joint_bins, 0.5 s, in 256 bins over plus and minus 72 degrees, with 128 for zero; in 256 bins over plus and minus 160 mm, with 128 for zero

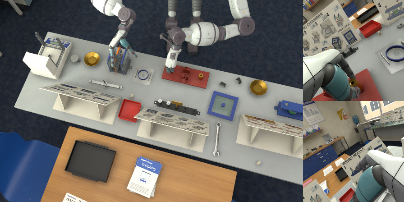R joints 100 76 -76 127 -155 71 -34, 751 -368 324, 74 35 -58, 43 -90 0, 83, tips 21 -14 152, 22 125 154, 8 55 93. L joints 79 21 -68 109 24 -90 62, 678 -97 74, 0 2 -100, -98 17 1, 9, tips 23 -38 153, 24 -79 154, 9 -56 78. Torso joints 442. Base. Camera 1587 -80 1933, -34 -7 -94, -4 100 -6

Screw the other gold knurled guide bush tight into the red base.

128 128 128 128 128 128 128 178 128 128 128 128 128 128 128 128 128 135 138 126 122 166 165 66 0 128 128 128 128 128 128 128 128 128 128 128 128 128
